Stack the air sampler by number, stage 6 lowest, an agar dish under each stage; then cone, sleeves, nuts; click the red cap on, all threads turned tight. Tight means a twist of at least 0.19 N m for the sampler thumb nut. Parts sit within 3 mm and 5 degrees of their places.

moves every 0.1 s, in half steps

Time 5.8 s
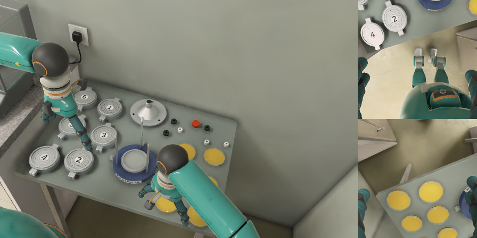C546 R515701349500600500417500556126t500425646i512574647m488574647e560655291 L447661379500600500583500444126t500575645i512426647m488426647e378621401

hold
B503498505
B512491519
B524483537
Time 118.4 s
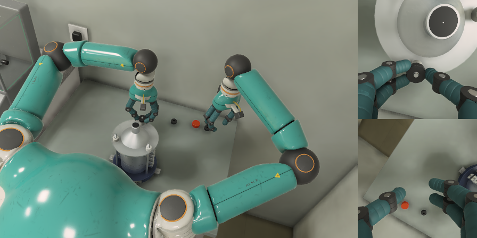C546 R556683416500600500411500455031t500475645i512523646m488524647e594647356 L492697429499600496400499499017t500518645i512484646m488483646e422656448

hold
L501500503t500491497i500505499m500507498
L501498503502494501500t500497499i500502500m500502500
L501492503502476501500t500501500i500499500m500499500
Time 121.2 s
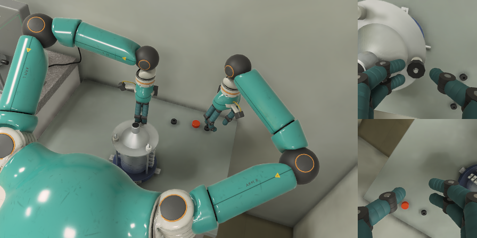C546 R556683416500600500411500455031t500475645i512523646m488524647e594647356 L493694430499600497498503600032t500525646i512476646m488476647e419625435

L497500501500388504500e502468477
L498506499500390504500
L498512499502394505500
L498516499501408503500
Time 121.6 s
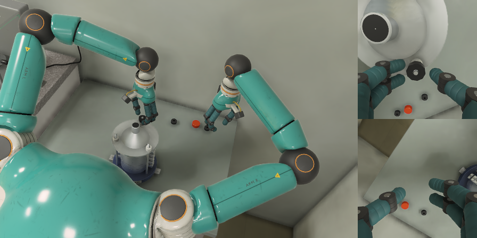C546 R556683416500600500411500455031t500475645i512523646m488524647e594647356 L492695430499600497427501568032t500525646i512476646m488476647e420619431

L500516500501430503500
L500510500499462502500
L500504500500488500500
hold
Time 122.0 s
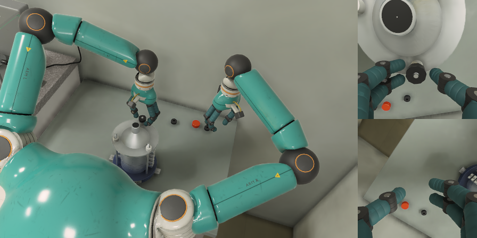C546 R556683416500600500411500455031t500475645i512523646m488524647e594647356 L492697429499600496413501549032t500525646i512476646m488476647e421617429

hold
L500498500500504500500t500495500i500504500m500504500
L498498499500510500500t500489500i500511500m500511500
L498498499500514500500t500496499i500502500m500503500
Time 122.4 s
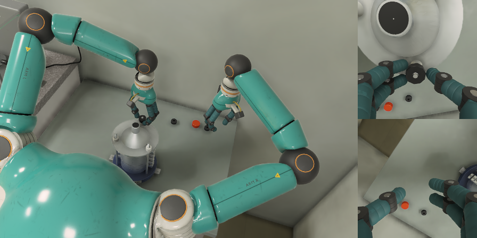C546 R556683416500600500411500455031t500475645i512523646m488524647e594647356 L492697429499600496415501553021t500519646i512481647m488481647e421617429

L500500500500522500500t500497500i500502500m500502500
L502500501501538498500t500497499i500502499m500503499
L500500500499558497500t500492497i500507498m500507498
L500500500499584497500t500492497e497520516
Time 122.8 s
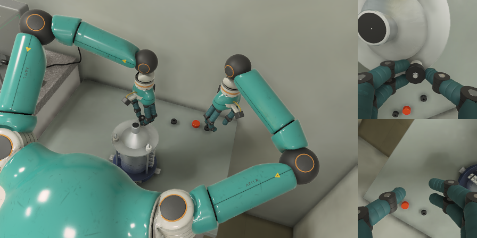C546 R556683416500600500411500455031t500475645i512523646m488524647e594647356 L492697430499600497438502578018t500517645i512482646m488482647e420620432

L502500501499606497500t500491497i500506498m500507498
L503498499498616495500t500490497i500507498m500508497
L501500498498616495500e497530521
L501500498498616495500t500489496i500507498m500509497
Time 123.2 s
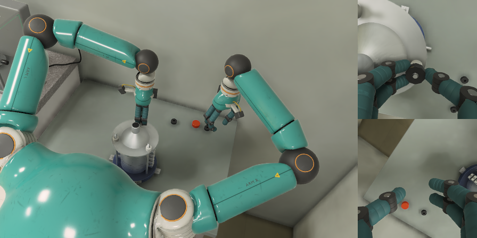C546 R556683417500600500411500455031t500475645i512523646m488524647e594647356 L493697430499600497517504599017t500517645i512483646m488483646e419626436

L501498498500618496500t500488495i500508498
L501498498500618496500t500487495m500510497e502526516
L501500498499616497500i500508497
L501500498497616497500
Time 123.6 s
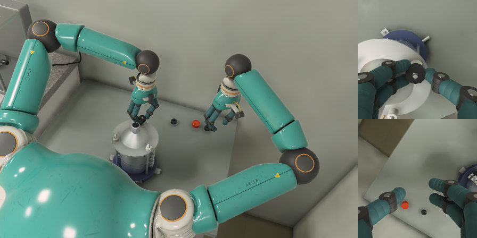C546 R556683416500600500411500455031t500475645i512523646m488524647e593647356 L493697429498600497586503552017t500517645i512483646m488483647e420632440

L498500499497616497500e499524513
L498498499498618495500t500489496i500507498m500508497
L499498497498618495500t500487495i500508498m500509497
L498500499498616495500
